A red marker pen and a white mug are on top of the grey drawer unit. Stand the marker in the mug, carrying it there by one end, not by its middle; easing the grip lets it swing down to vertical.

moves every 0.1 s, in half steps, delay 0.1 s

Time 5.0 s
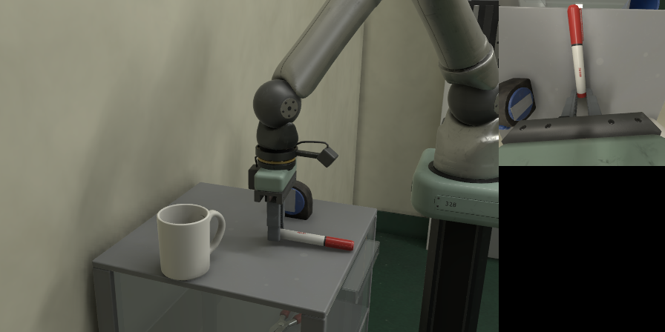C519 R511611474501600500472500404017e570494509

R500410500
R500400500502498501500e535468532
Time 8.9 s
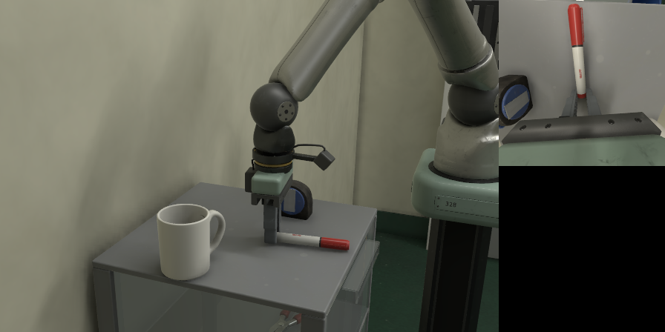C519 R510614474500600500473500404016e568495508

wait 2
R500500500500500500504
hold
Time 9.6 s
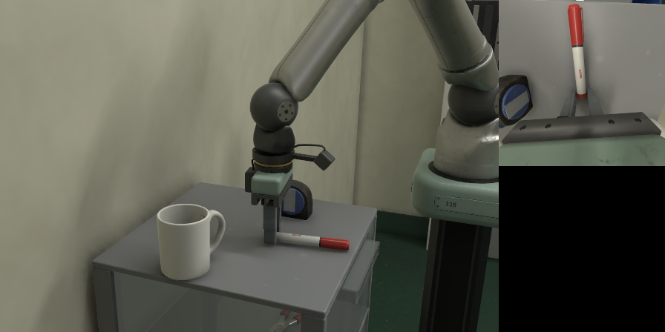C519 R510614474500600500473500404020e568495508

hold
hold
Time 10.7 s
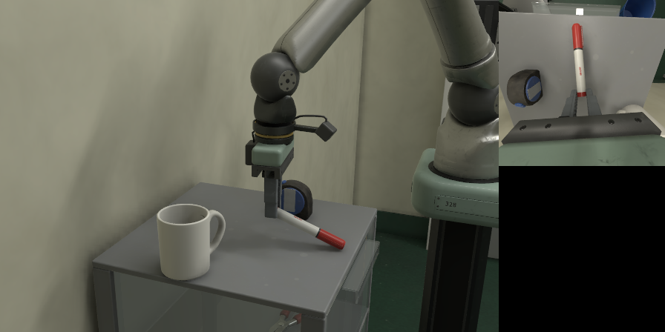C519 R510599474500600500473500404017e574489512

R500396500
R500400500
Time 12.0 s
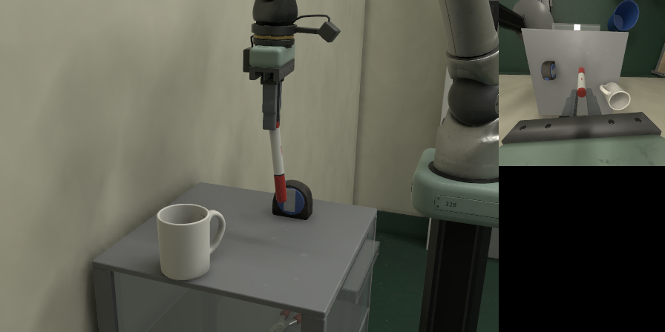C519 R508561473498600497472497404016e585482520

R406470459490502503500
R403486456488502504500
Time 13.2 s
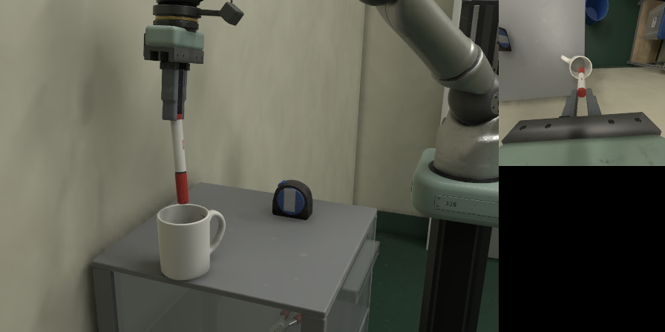C519 R471556457494598482471481406016e555506509

R499564497
R501572498
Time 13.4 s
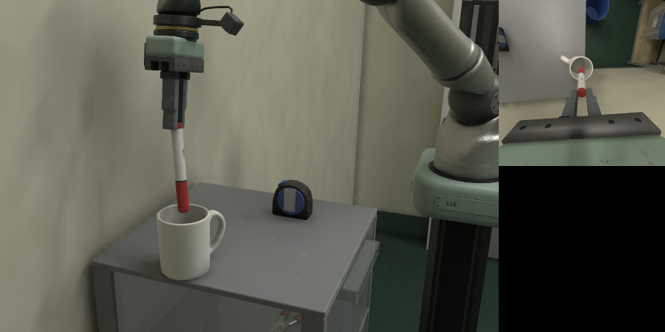C519 R471561457494598482471481406016e555506509

R500568500
R500556500
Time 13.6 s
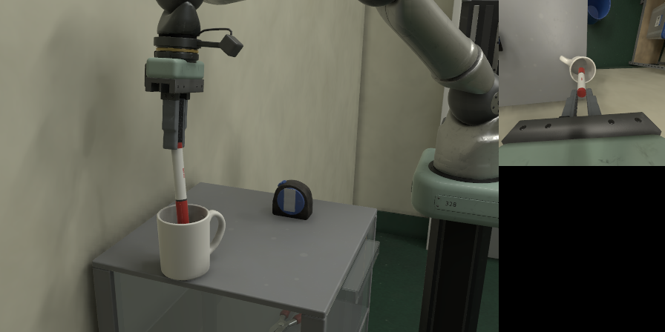C519 R471569457494598482471481406016e555506509

R500544500
R500534500
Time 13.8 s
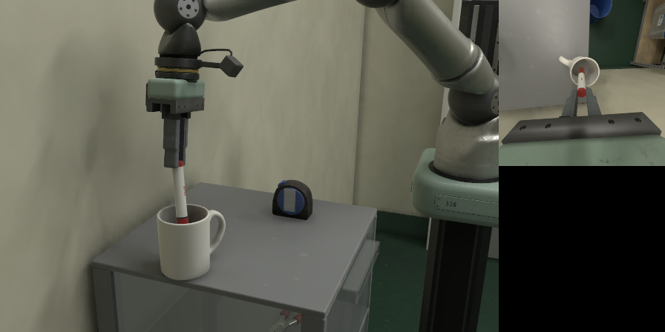C519 R471577457494598482471481406016e554507508

R500524500
R500516500
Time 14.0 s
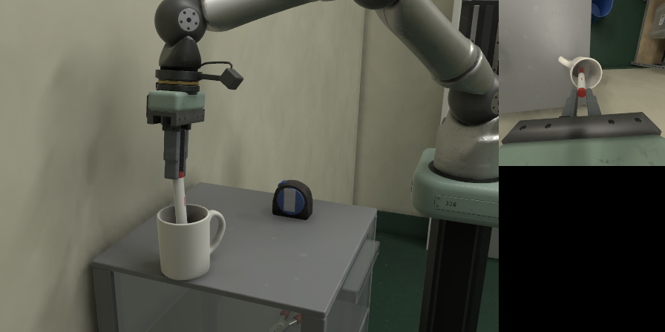C519 R471580457494598482471481406016e554507508

R500508500
hold
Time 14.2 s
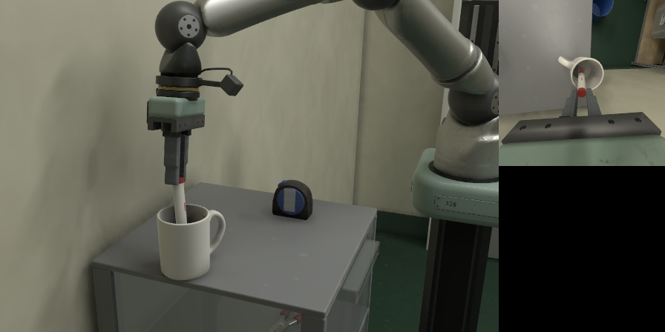C519 R471581457494598482471481406016e554508508

hold
R500500500500500500526
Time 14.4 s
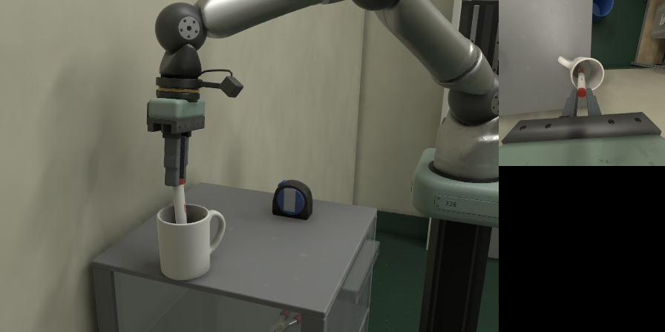C519 R471582457494598482471481406016e554508508

hold
hold
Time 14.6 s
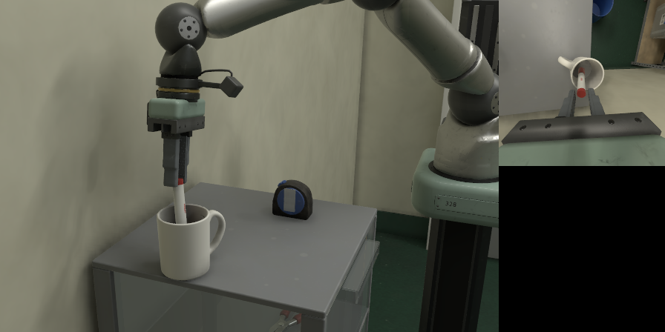C519 R471582457494598482471481406039e554508508

hold
R501488503
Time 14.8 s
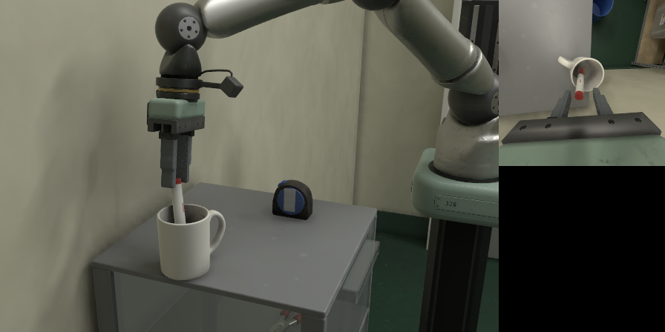C519 R471582457494598482471481406042e554508508

R504464508
R507436515
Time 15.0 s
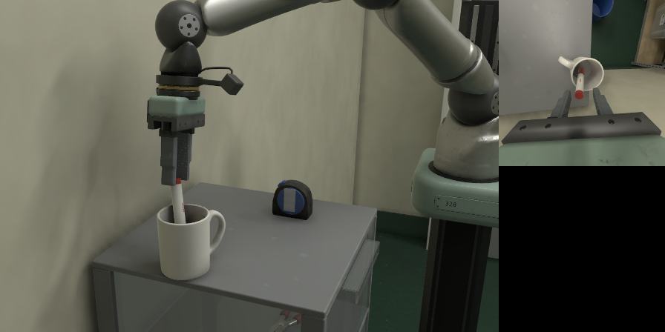C519 R472578458494598482471481406042e555506509

R513414522
R519414524
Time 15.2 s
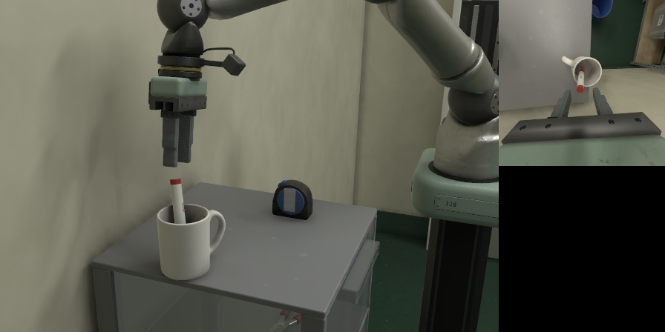C519 R472571459494598482471481406042e556505509

R518430521
R512458515
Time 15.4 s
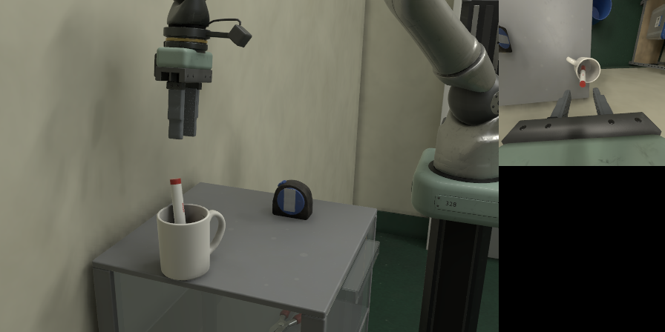C519 R475562462494598482471481406042e559501512

R504482506
hold
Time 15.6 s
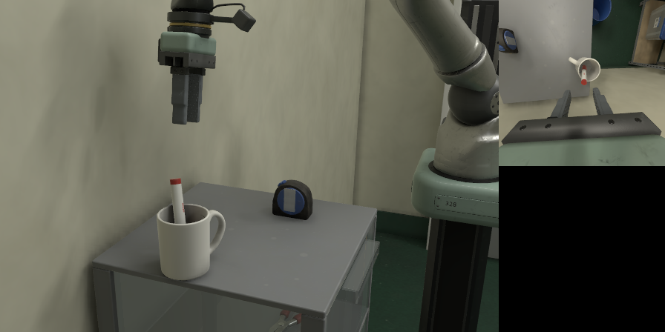C519 R476558463494598482471481406042e561498513

hold
hold
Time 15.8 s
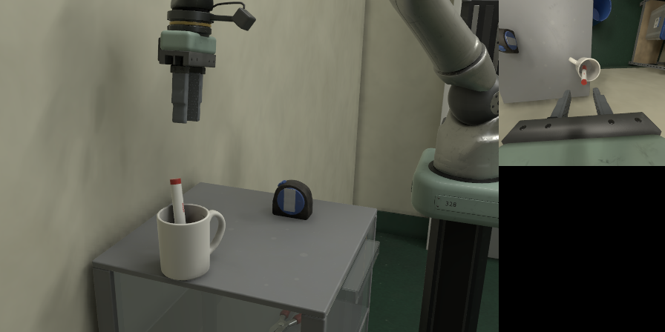C519 R476558463494598482471481406042e561498513

hold
hold
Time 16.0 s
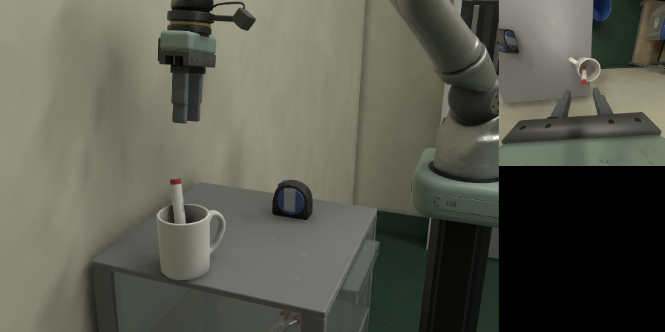C519 R476558463494598482471481406042e560498513

hold
hold
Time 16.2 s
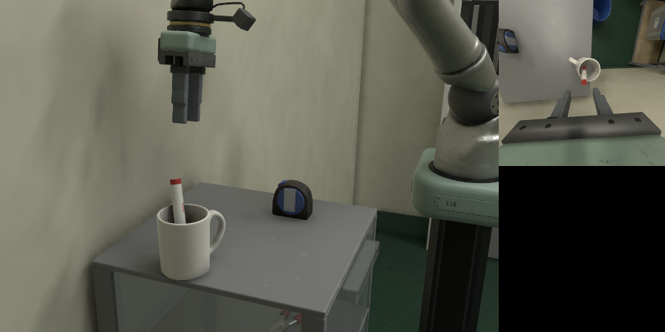C519 R476558463494598482471481406042e560498513

hold
hold
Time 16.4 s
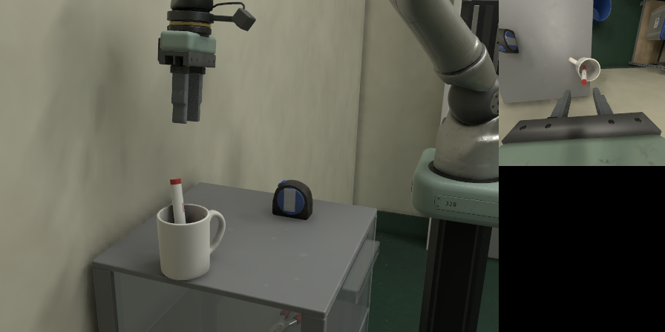C519 R476558463494598482471481406042e560498513

done
